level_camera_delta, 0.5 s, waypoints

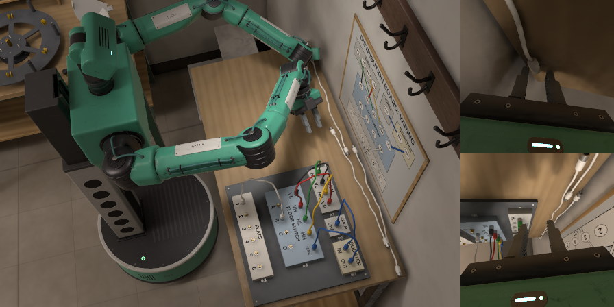R 169 1429 910, 32 75 -57, 87 1 50, 32. L 191 1532 1325, 24 74 63, -97 18 16, 28. Base. Camera 1542, -7 87 49, 100 9 0

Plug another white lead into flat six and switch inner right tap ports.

R500500500501501500500 L503504485500500500500 B500500500
